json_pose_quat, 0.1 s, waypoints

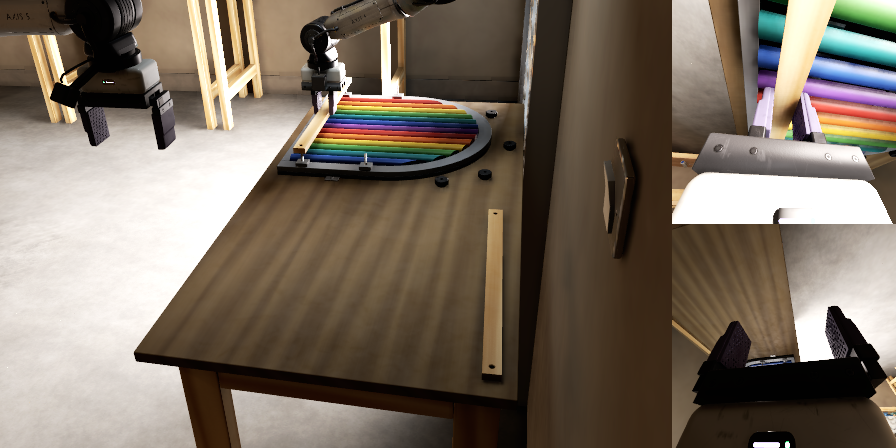R 443 74 298, 0 0 -100, 0 -100 0, 94. L -263 160 71, 0 0 -100, 0 100 0, 25. Base. Camera 1254 589 669, -83 -23 -50, -24 97 -6
{"right": {"position": [0.443, 0.074, 0.298], "rotation": [0.000, 1.000, 0.000, 0.000], "gripper": 0.094}, "left": {"position": [-0.263, 0.160, 0.071], "rotation": [0.002, 0.001, -1.000, 0.001], "gripper": 0.025}, "base": [0.000, 0.000, 0.000]}

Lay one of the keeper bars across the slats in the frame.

{"left": {"position": [-0.264, 0.160, 0.057], "gripper": 0.000}}
